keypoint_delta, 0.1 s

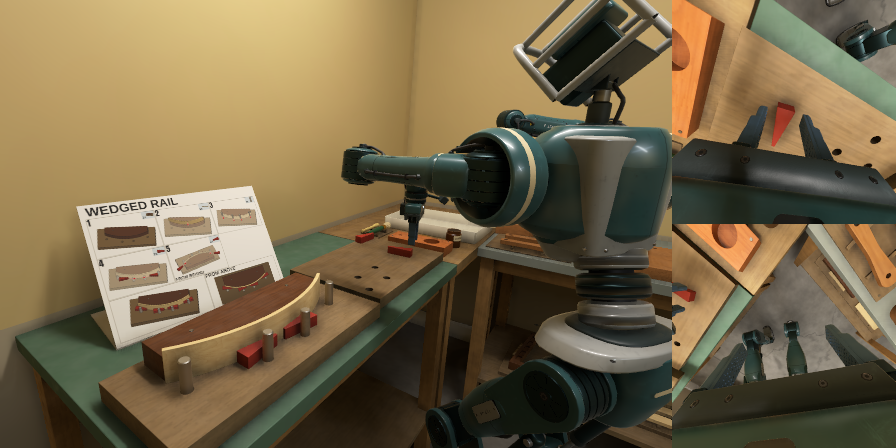R 511 186 1117, 0 100 0, 94 0 34, 110. L 253 347 1122, 1 100 1, -35 1 -94, 46. Base. Camera 437, 1 26 97, 100 -2 0

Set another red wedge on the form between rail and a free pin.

R500500500 L499504499500500501499500502 B500500500
